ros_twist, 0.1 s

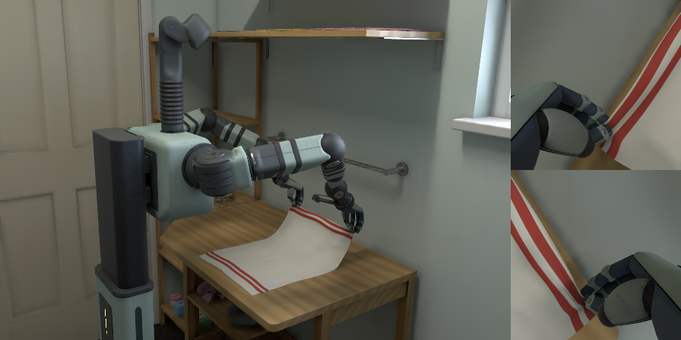R 634 -143 115, 7 -3 -100, 98 17 6, 0, tips 13 42 100, 19 47 105, 4 47 104, -11 43 102. L 632 150 120, 8 1 -100, -98 18 -7, 0, tips 14 -39 102, 19 -48 105, 4 -46 104, -10 -43 102. Base. Camera -533 -1246 726, 55 79 -25, 82 -57 1

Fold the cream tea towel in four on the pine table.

right_twist: {linear: {x: -0.080, y: -0.003, z: 0.066}, angular: {x: 0.03, y: -0.08, z: -0.02}}
right_gripper: {position: 0.000}
right_thumb: {thumb_x: 0.000, thumb_y: 0.000, thumb_z: 0.000}
right_index: {index_x: 0.000, index_y: 0.000, index_z: 0.000}
right_middle: {middle_x: 0.000, middle_y: 0.000, middle_z: 0.000}
right_ring: {ring_x: 0.000, ring_y: 0.000, ring_z: 0.000}
left_twist: {linear: {x: -0.077, y: 0.001, z: 0.068}, angular: {x: 0.02, y: -0.11, z: 0.00}}
left_gripper: {position: 0.000}
left_thumb: {thumb_x: 0.000, thumb_y: 0.000, thumb_z: 0.000}
left_index: {index_x: 0.000, index_y: 0.000, index_z: 0.000}
left_middle: {middle_x: 0.000, middle_y: 0.000, middle_z: 0.000}
left_ring: {ring_x: 0.000, ring_y: 0.000, ring_z: 0.000}
cmd_vel: {linear: {x: 0.000, y: 0.000}, angular: {z: 0.00}}
